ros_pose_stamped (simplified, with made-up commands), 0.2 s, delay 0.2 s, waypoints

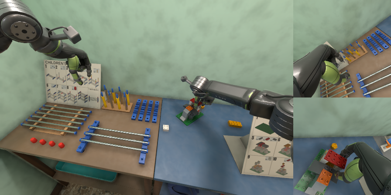R 658 -206 105, 1 1 -100, 69 -72 0, 40, tips 15 20 124, 23 74 125, 6 75 125, -10 41 63, -21 40 57. L 454 311 364, 0 0 -100, -100 1 0, 25, tips 15 -19 125, 15 -75 125, 6 -44 74, -10 -40 67, -21 -39 59. Base. Camera 107 15 597, 75 13 -65, 17 -99 0
right_pose: {position: {x: 0.6584, y: -0.2059, z: 0.1050}, orientation: {x: -0.928, y: -0.373, z: -0.004, w: 0.002}}
right_gripper: {position: 0.0399}
right_thumb: {thumb_x: 0.0148, thumb_y: 0.0196, thumb_z: 0.1240}
right_index: {index_x: 0.0234, index_y: 0.0743, index_z: 0.1252}
right_middle: {middle_x: 0.0065, middle_y: 0.0747, middle_z: 0.1249}
right_ring: {ring_x: -0.0096, ring_y: 0.0406, ring_z: 0.0631}
right_little: {little_x: -0.0214, little_y: 0.0397, little_z: 0.0575}
left_pose: {position: {x: 0.4539, y: 0.3110, z: 0.3636}, orientation: {x: -0.705, y: 0.709, z: 0.000, w: 0.002}}
left_gripper: {position: 0.0252}
left_thumb: {thumb_x: 0.0154, thumb_y: -0.0191, thumb_z: 0.1245}
left_index: {index_x: 0.0150, index_y: -0.0749, index_z: 0.1252}
left_middle: {middle_x: 0.0062, middle_y: -0.0436, middle_z: 0.0739}
left_ring: {ring_x: -0.0097, ring_y: -0.0397, ring_z: 0.0666}
left_little: {little_x: -0.0210, little_y: -0.0394, little_z: 0.0591}
base: {forward: 0.0000, left: 0.0000, turn_left: 0.000}

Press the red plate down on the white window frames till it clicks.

right_pose: {position: {x: 0.6588, y: -0.2061, z: 0.1289}, orientation: {x: -0.928, y: -0.373, z: -0.004, w: 0.002}}
right_gripper: {position: 0.0398}
right_thumb: {thumb_x: 0.0149, thumb_y: 0.0195, thumb_z: 0.1240}
right_index: {index_x: 0.0234, index_y: 0.0745, index_z: 0.1252}
right_middle: {middle_x: 0.0064, middle_y: 0.0755, middle_z: 0.1250}
right_ring: {ring_x: -0.0096, ring_y: 0.0406, ring_z: 0.0651}
right_little: {little_x: -0.0211, little_y: 0.0399, little_z: 0.0584}
left_pose: {position: {x: 0.4537, y: 0.3111, z: 0.3636}, orientation: {x: -0.705, y: 0.709, z: 0.000, w: 0.003}}
left_gripper: {position: 0.0254}
left_thumb: {thumb_x: 0.0151, thumb_y: -0.0185, thumb_z: 0.1236}
left_index: {index_x: 0.0157, index_y: -0.0747, index_z: 0.1252}
left_middle: {middle_x: 0.0062, middle_y: -0.0439, middle_z: 0.0741}
left_ring: {ring_x: -0.0096, ring_y: -0.0399, ring_z: 0.0671}
left_little: {little_x: -0.0208, little_y: -0.0394, little_z: 0.0592}
base: {forward: -0.0004, left: 0.0002, turn_left: 0.000}
